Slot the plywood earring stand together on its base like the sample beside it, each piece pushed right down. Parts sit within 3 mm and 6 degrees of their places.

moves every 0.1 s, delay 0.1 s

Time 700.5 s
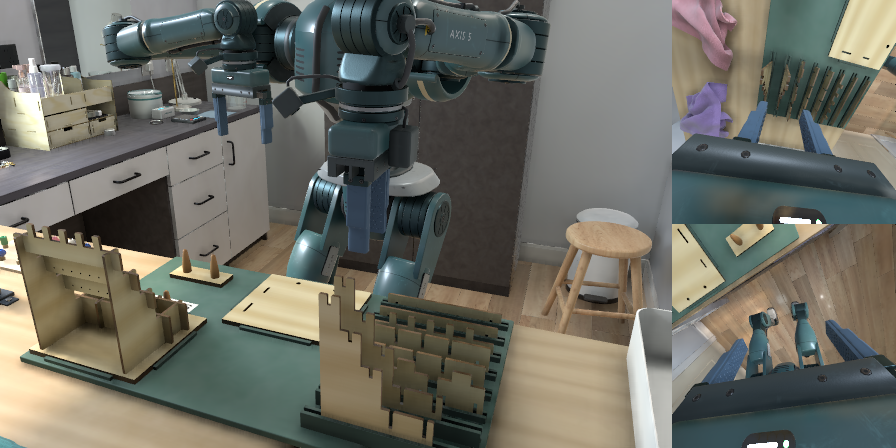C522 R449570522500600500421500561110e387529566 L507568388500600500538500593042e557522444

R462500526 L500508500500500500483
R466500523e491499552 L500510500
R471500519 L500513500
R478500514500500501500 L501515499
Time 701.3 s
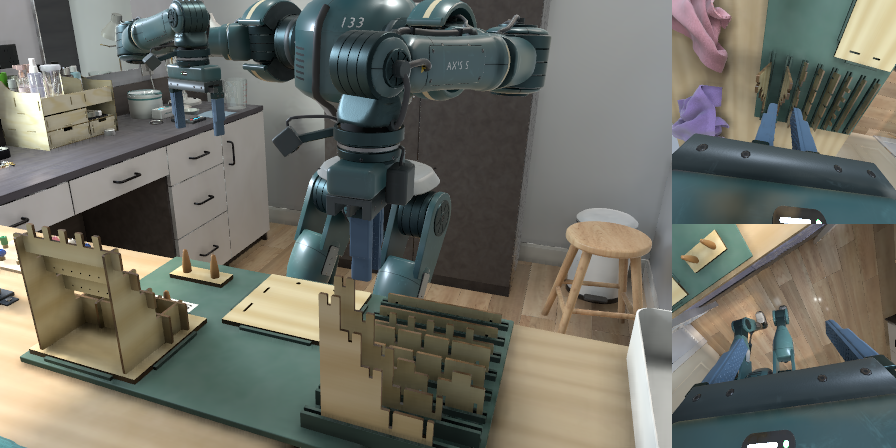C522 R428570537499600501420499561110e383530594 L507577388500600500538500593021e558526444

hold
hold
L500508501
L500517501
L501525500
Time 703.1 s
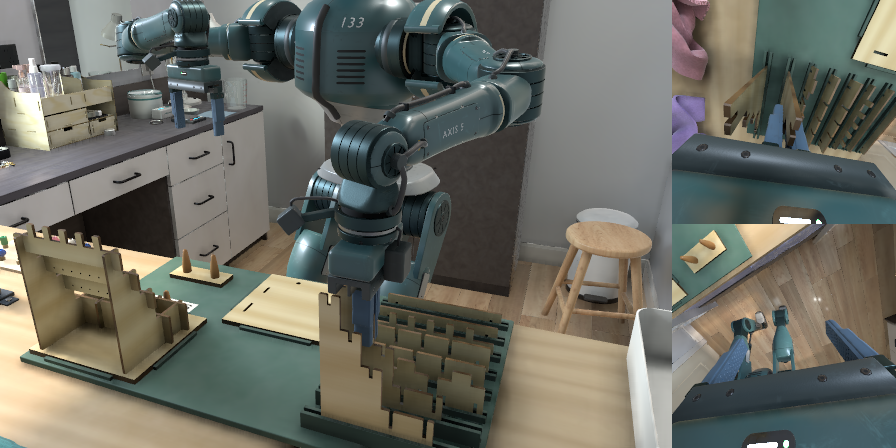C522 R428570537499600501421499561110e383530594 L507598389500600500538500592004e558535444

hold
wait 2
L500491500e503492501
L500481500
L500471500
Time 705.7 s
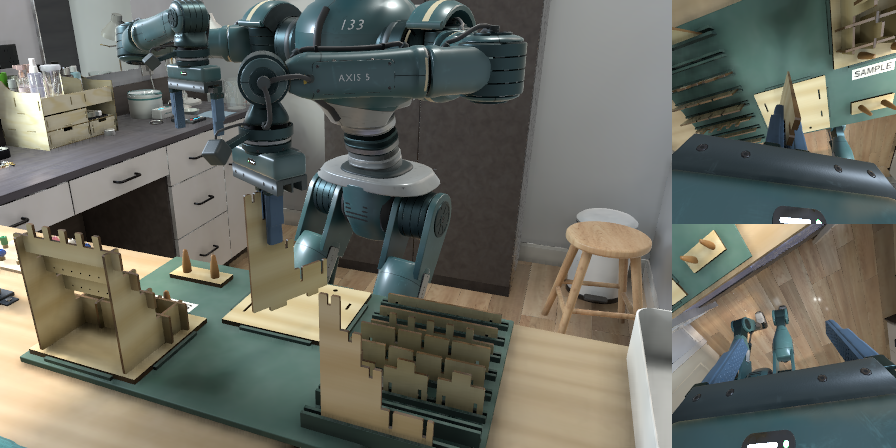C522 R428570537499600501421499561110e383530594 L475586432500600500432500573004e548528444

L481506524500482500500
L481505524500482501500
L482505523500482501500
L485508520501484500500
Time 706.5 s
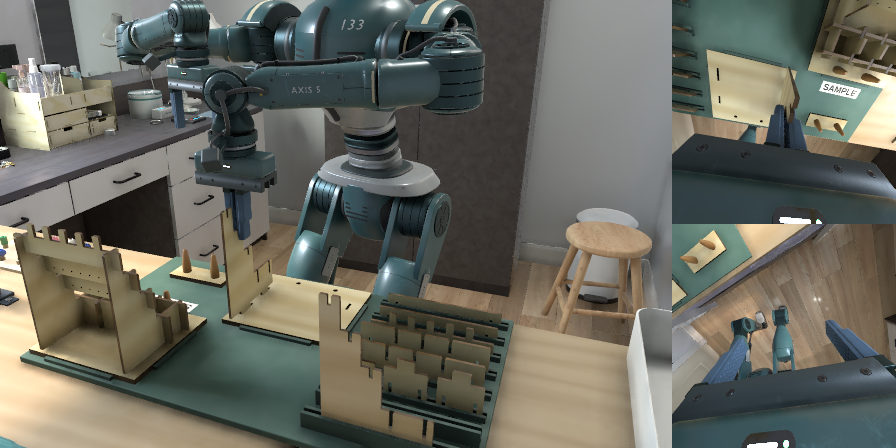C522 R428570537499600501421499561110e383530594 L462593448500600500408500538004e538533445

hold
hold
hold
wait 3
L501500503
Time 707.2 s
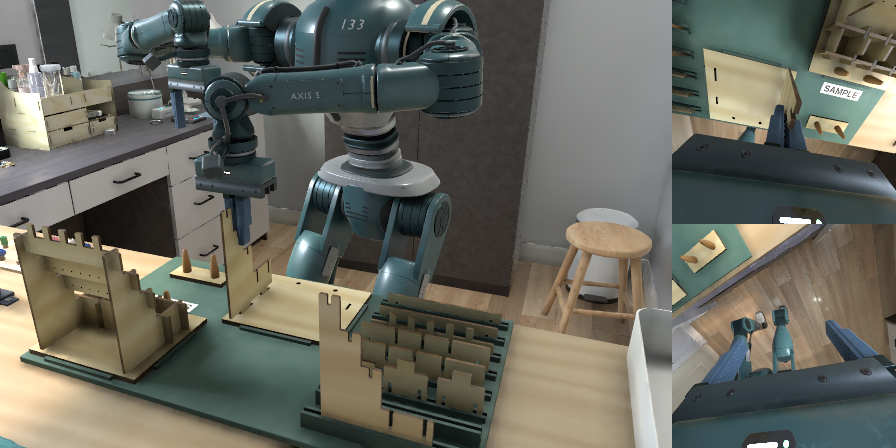C522 R428570537499600501421499561110e383530594 L462593448500600500407500538004e538533445

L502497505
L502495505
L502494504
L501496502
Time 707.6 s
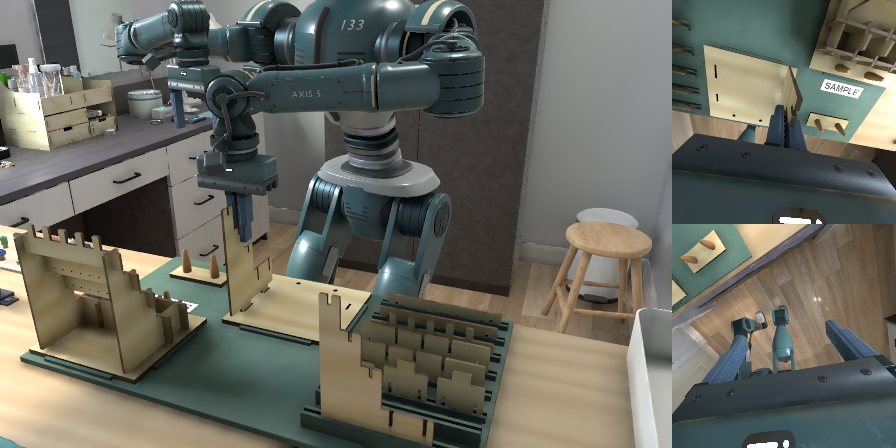C522 R428570537499600501421499561110e383530594 L463592450500600500408500538004e538532445

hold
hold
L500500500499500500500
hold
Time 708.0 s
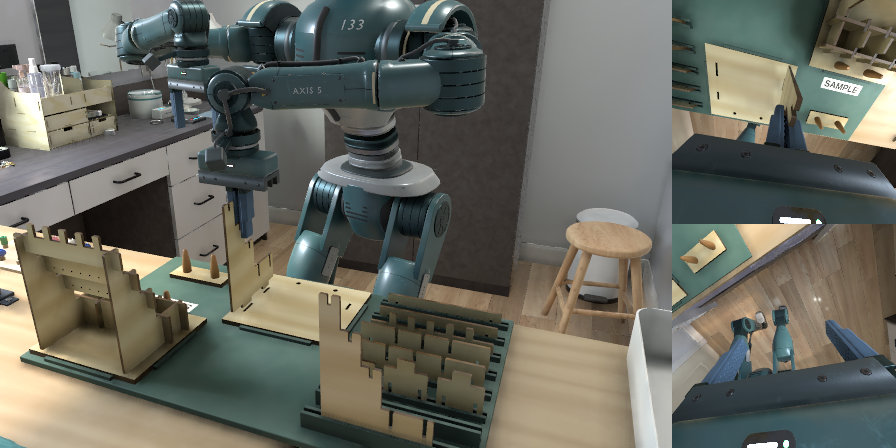C522 R428570537499600501421499561110e383530594 L463592450500600500407500538004e538532445

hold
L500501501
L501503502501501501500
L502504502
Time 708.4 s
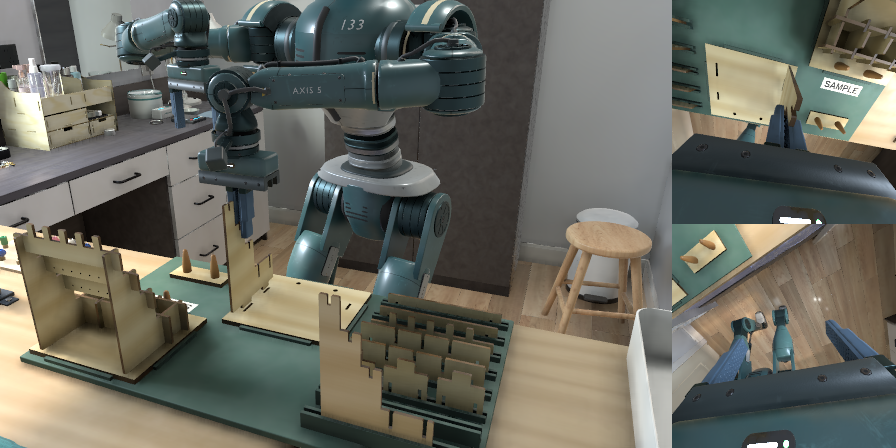C522 R428570537499600501421499561110e383530594 L463592451499600500408499538004e539532444

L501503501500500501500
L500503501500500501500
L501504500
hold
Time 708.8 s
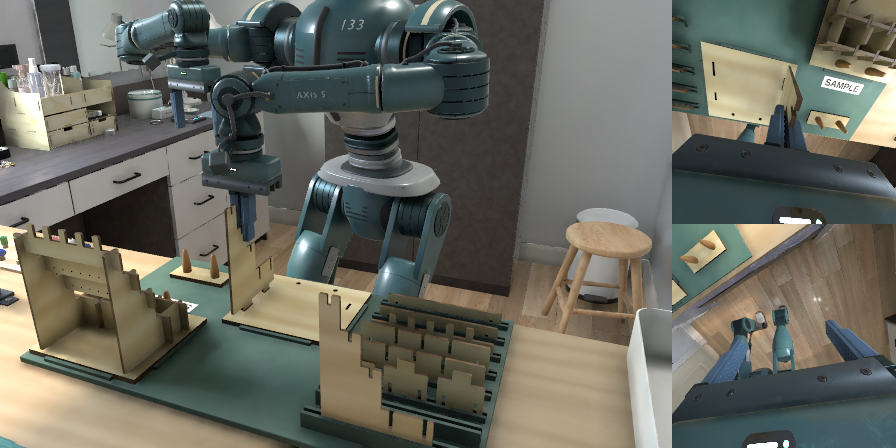C522 R428570537499600501421499561110e383530594 L464593451498600501408498539004e540533444

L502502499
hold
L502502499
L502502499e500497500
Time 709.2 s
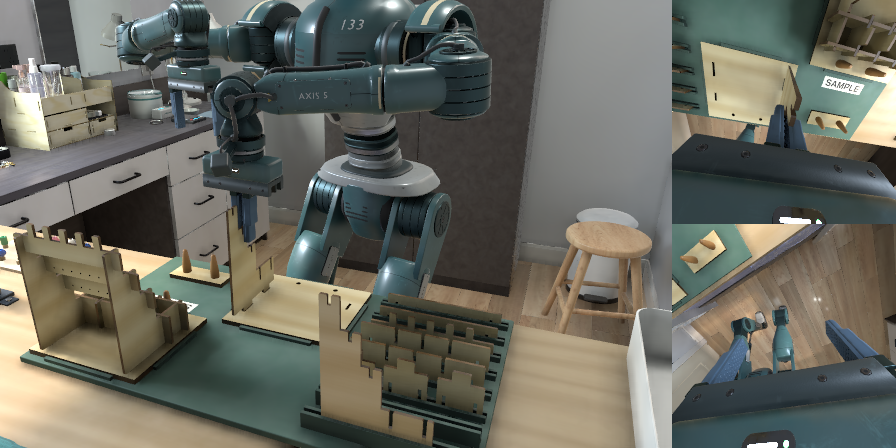C522 R428570537499600501421499561110e383530594 L464593451498600501408498539004e540533444

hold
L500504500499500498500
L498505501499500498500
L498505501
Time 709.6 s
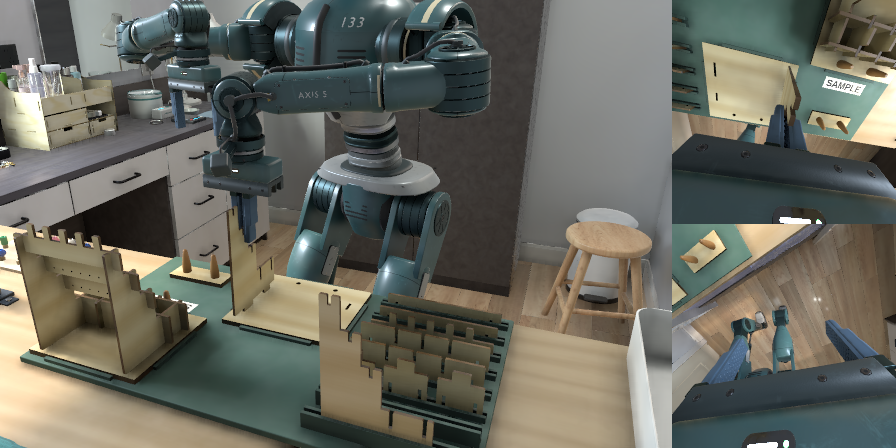C522 R428570537499600501421499561110e383530594 L464594451499600500408499539004e539532444

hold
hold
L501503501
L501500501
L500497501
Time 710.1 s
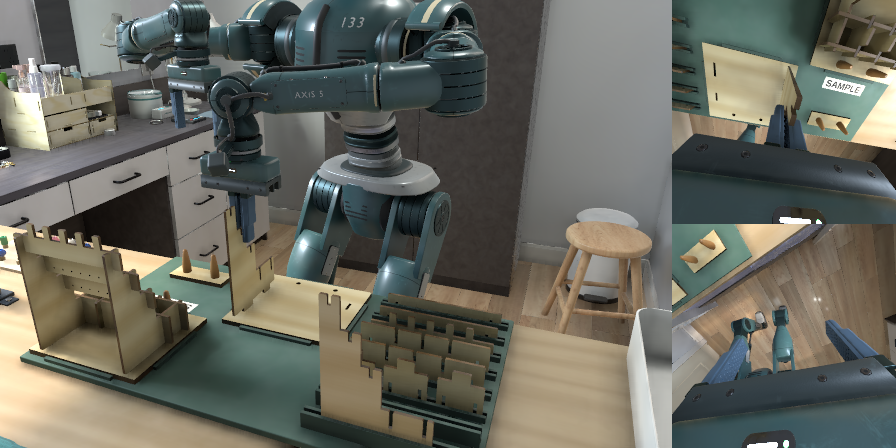C522 R428570537499600501421499561110e383530594 L464593451499600500408499539004e539532444

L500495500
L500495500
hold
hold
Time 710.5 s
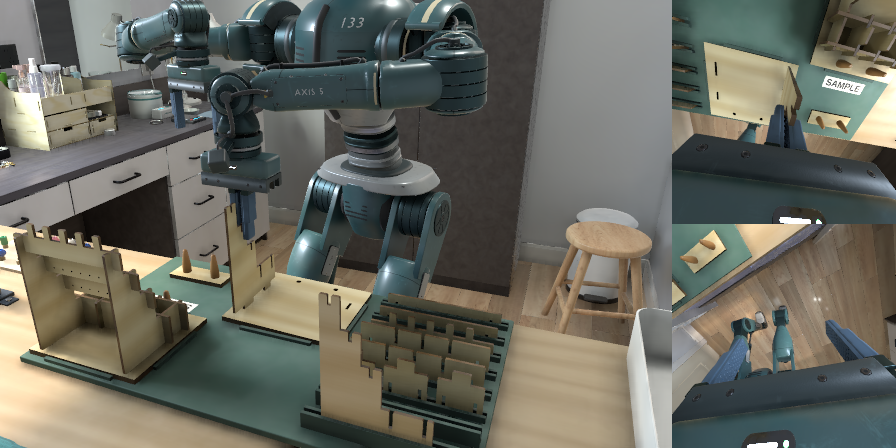C522 R428570537499600501421499561110e383530594 L464592451500600500408500539004e539532444

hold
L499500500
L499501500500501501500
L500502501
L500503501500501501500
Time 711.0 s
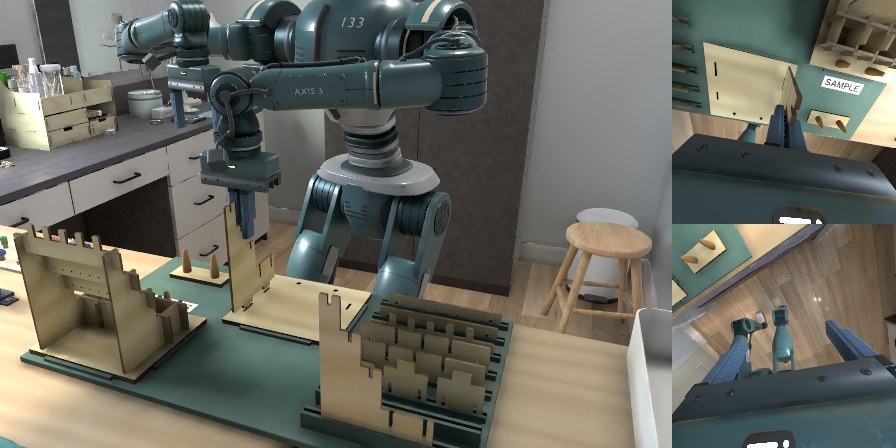C522 R428570537499600501421499561110e383530594 L463592451499600500408499540004e539532444

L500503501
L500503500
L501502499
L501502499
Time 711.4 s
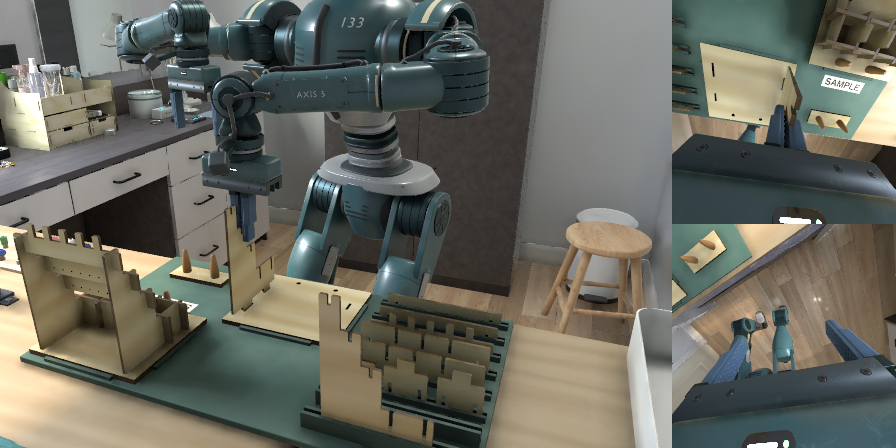C522 R428570537499600501421499561110e383530594 L463593451498600500408498540004e540532444

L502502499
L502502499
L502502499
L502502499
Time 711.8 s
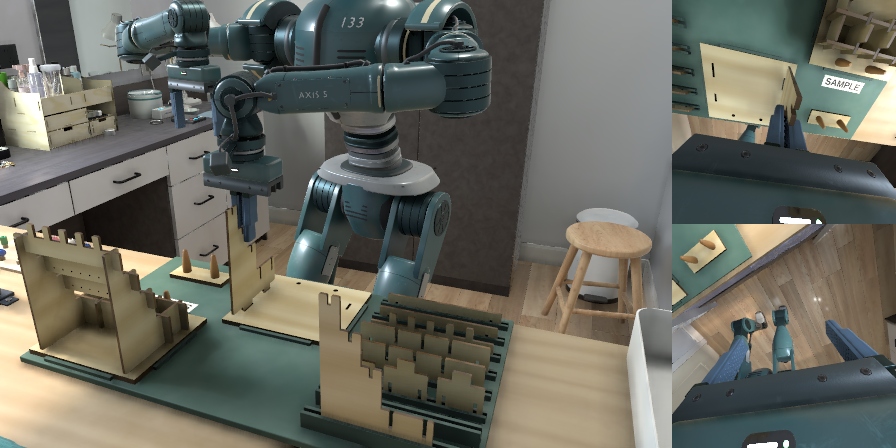C522 R428570537499600501421499561110e383530594 L464593451497600500408498540004e540533444

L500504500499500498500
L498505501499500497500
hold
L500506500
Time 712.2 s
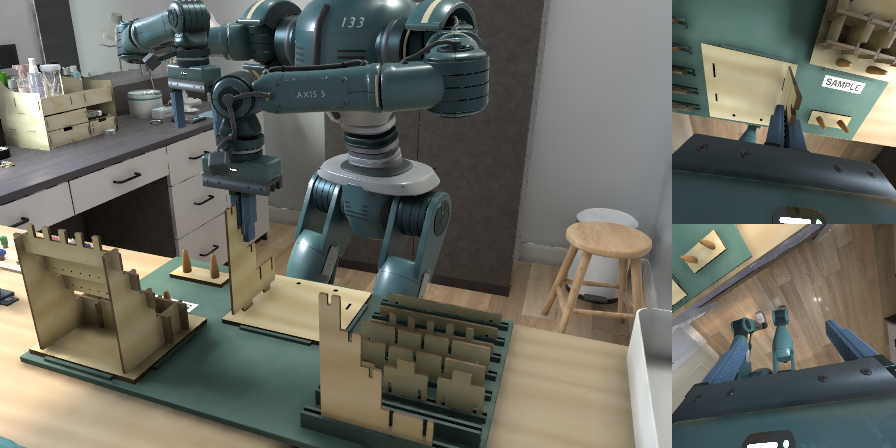C522 R428570537499600501421499561110e383530594 L463593451500600499408500540004e538532445

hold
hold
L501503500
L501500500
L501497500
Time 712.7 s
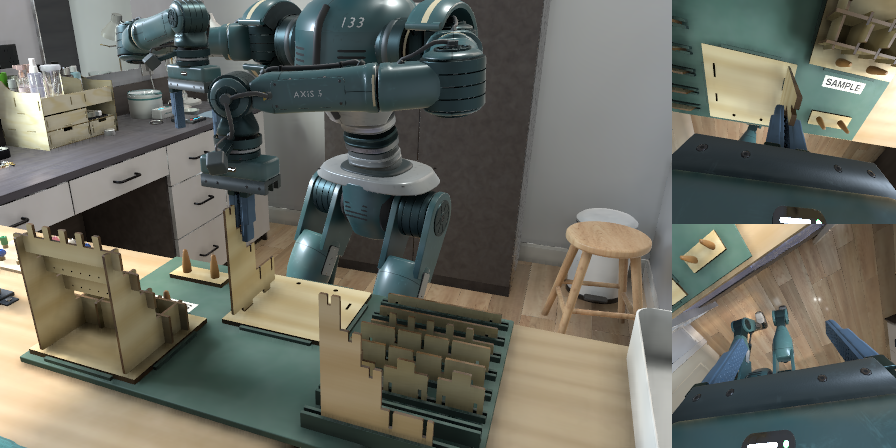C522 R428570537499600501421499561110e383530594 L463593451500600499408500540004e539532445

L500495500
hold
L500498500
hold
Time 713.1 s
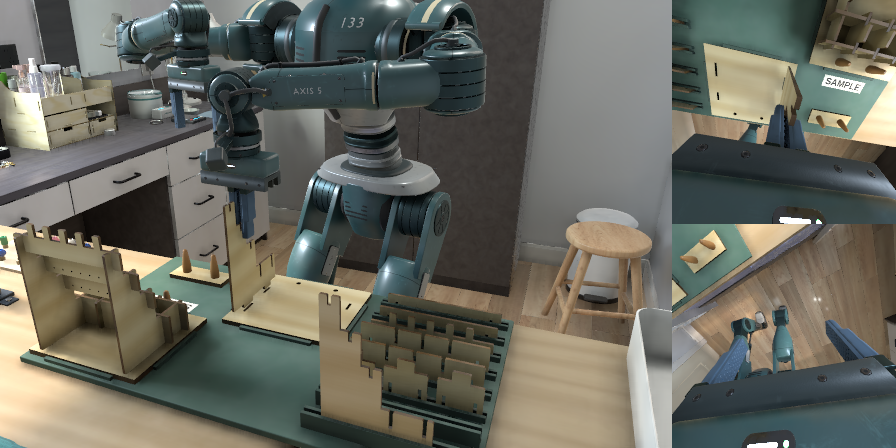C522 R428570537499600501421499561110e383530594 L463592451500600499408500540004e539532445

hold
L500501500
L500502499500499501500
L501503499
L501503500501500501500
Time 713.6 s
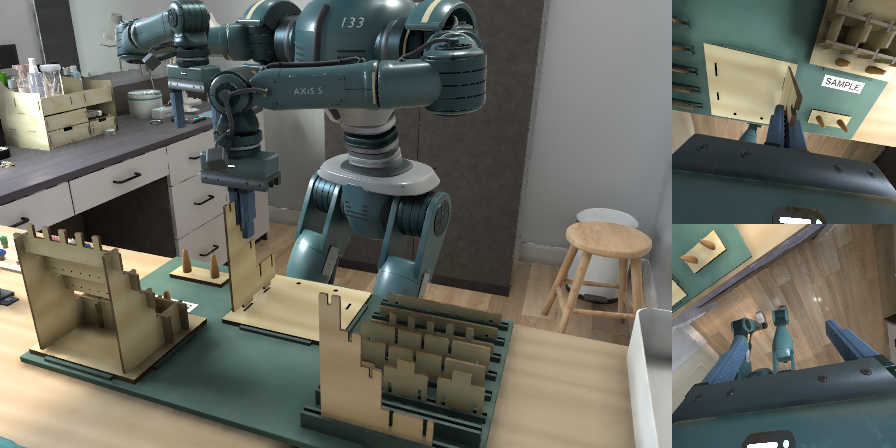C522 R428570537499600501421499561110e383530594 L464592451499600499408500539004e539532444

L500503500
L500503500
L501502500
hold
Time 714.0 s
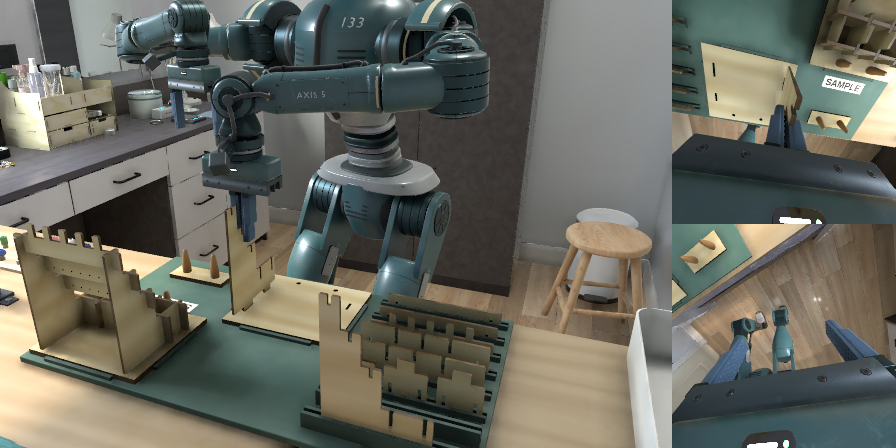C522 R428570537499600501421499561110e383530594 L464593451498600500408499540004e540533444

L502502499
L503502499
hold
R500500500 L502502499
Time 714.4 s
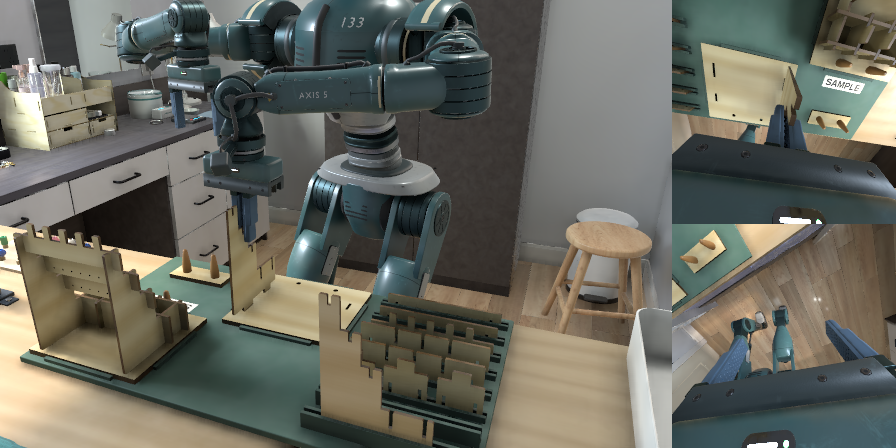C522 R428570537499600501421499561110e383530594 L464593451498600500408498540004e541533444

L500504500499499498500
L498505501
L498504501
L499502501500500499500
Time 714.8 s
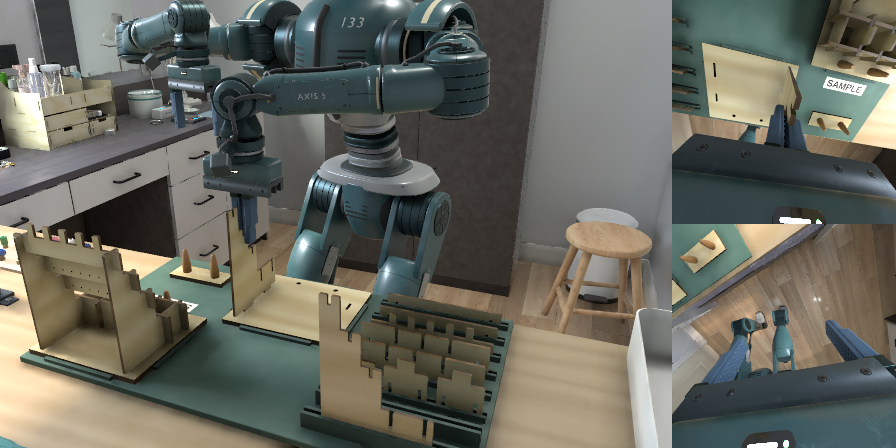C522 R428570537499600501421499561110e383530594 L464594451499600499408500539004e539533444

hold
hold
L500505501
L500508501499500500500
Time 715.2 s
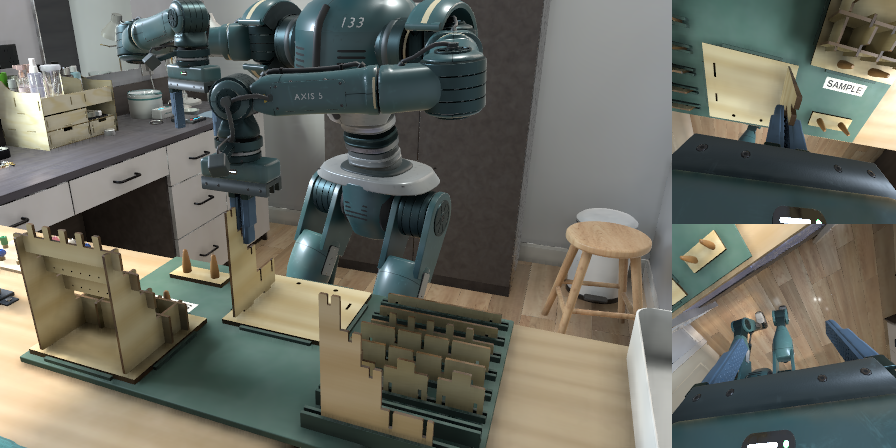C522 R428570537499600501421499561110e383530594 L464594451500600499408500539004e539533445

L501509502
L501510502
hold
L501509502500501500500
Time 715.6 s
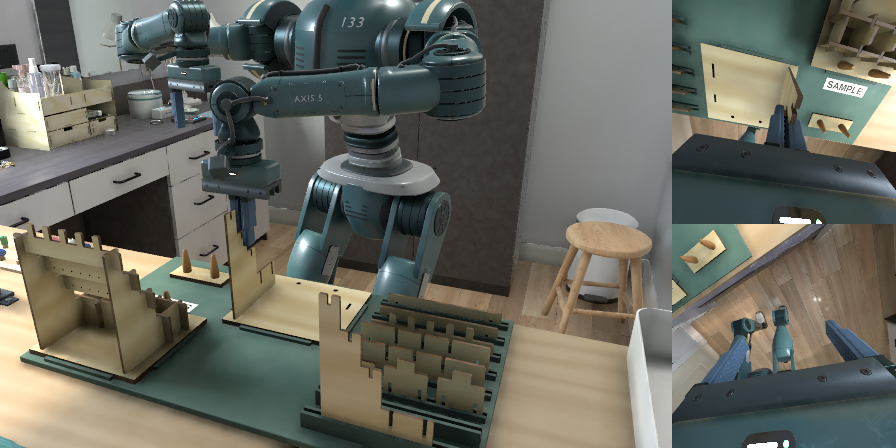C522 R428570537499600501421499561110e383530594 L463595451499600498408500539004e539533445

hold
hold
L501505502
L501502502500500500517
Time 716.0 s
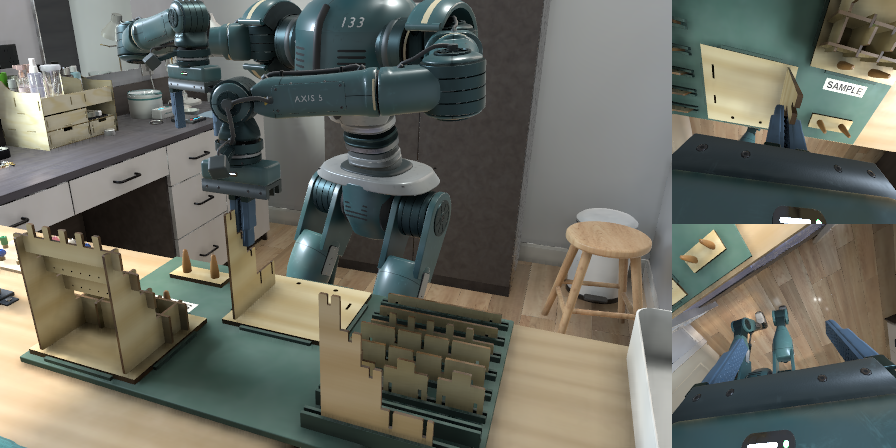C522 R428570537499600501421499561110e383530594 L463595451499600497408500539004e539533445

L501501502
hold
hold
hold
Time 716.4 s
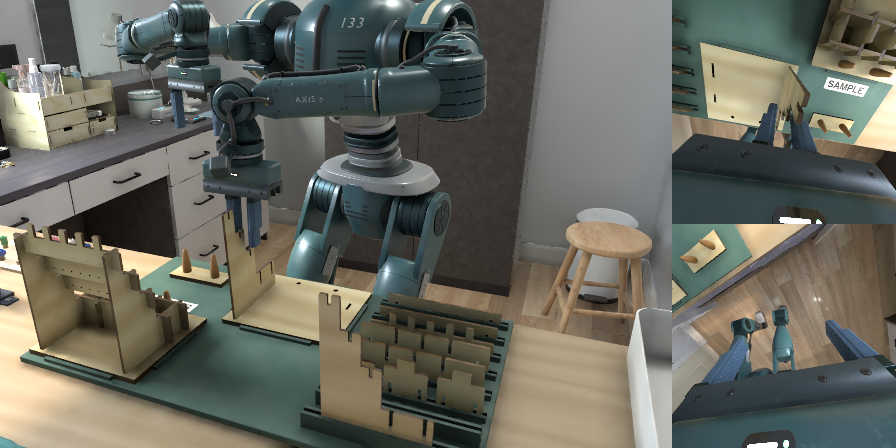C522 R428570537499600501421499561110e383530594 L464596452499600497408500539021e539534445

hold
L500491500e499493500
L500481500e500486499
L500472500
L502466500500501499500
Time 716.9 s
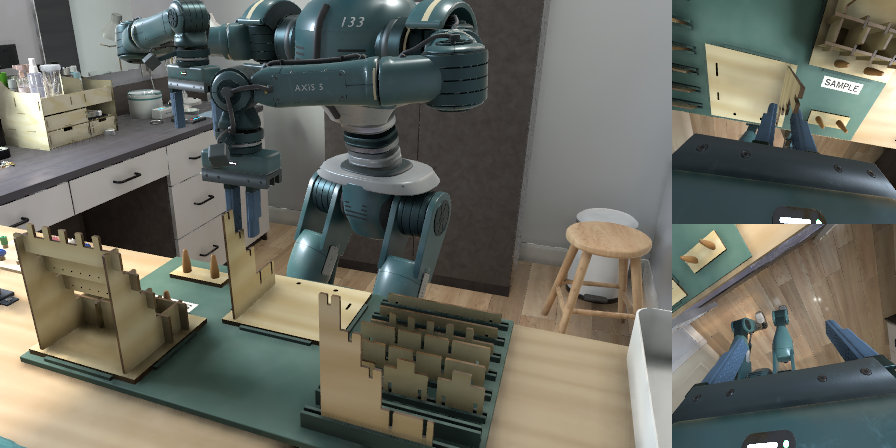C522 R428570537499600501421499561110e383531594 L464588452499600497408500539021e539529444

L504462495500504500500
L507466489501507500500
L511476480501512499500
L514488473500516499500
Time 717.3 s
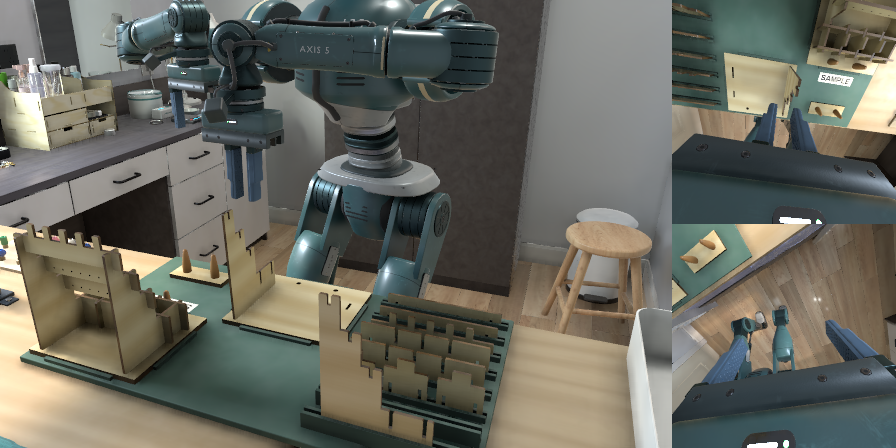C522 R428570537499600501421499561110e383530594 L467574447500600498413501549021e542523444

L516495470500518500500
L517498470500519500500
L517500470500519499500e512499499
L516500470500518499500e512497500
